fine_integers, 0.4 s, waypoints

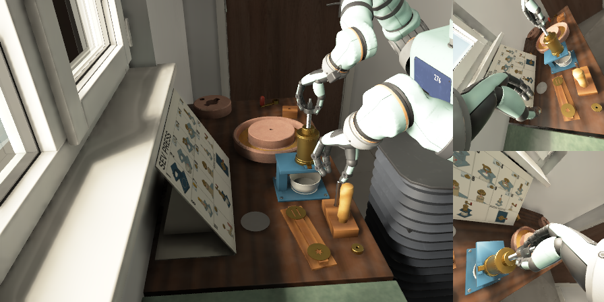R 451 46 257, 0 0 -100, 67 -75 0, 27, tips 13 20 105, 17 60 106, 4 60 105. L 467 331 252, 0 0 -100, -58 82 0, 25, tips 13 -20 104, 18 -58 105, 3 -58 105. Base. Camera 668 903 661, 0 -86 -52, -100 3 -5
45136,4612,25707,29329,11173,52,2728,1296,2038,10464,1668,6026,10563,351,6027,10478,46692,33083,25167,9533,-29924,-2,2496,1260,-2047,10426,1775,-5777,10516,305,-5827,10511,0,0,0

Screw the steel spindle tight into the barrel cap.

45148,4695,25723,26074,17561,-40,3192,1291,1692,10461,1783,6193,10564,349,6124,10550,46693,33129,25153,9533,-29918,3,2509,1287,-2101,10403,1852,-5828,10516,303,-5810,10505,6,6,3
